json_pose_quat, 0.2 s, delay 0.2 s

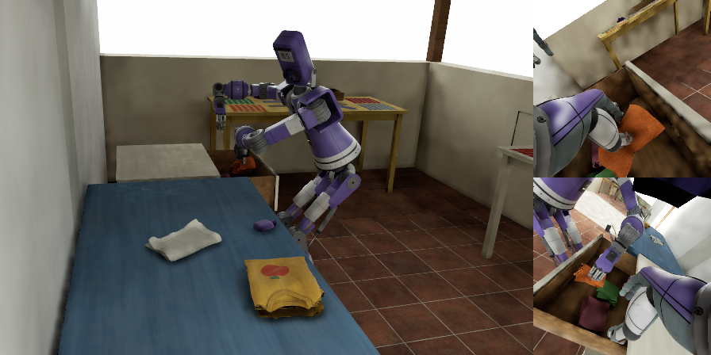R 403 -465 922, 0 0 -100, 9 100 0, 61, tips 15 9 124, 21 85 125, 4 85 125, -13 85 122. L 312 -283 756, -11 0 -99, 0 100 0, 13, tips 19 -34 124, 22 -63 126, 4 -61 125, -13 -57 121. Base. Camera 910 2246 1560, -27 -91 -32, -96 27 5
{"right": {"position": [0.403, -0.465, 0.922], "rotation": [0.001, 0.043, 0.999, -0.001], "gripper": 0.061, "thumb": [0.015, 0.009, 0.124], "index": [0.021, 0.085, 0.125], "middle": [0.004, 0.085, 0.125], "ring": [-0.013, 0.085, 0.122]}, "left": {"position": [0.312, -0.283, 0.756], "rotation": [0.053, -0.001, -0.999, -0.001], "gripper": 0.013, "thumb": [0.019, -0.034, 0.124], "index": [0.022, -0.063, 0.126], "middle": [0.004, -0.061, 0.125], "ring": [-0.013, -0.057, 0.121]}, "base": [0.000, 0.000, 0.000]}

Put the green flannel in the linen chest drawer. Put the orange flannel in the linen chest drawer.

{"right": {"middle": [0.004, 0.086, 0.125]}, "left": {"position": [0.309, -0.287, 0.707], "rotation": [0.052, -0.001, -0.999, 0.000], "gripper": 0.001, "thumb": [0.018, -0.063, 0.111], "index": [0.020, -0.045, 0.119], "middle": [0.005, -0.052, 0.121], "ring": [-0.012, -0.055, 0.120]}}
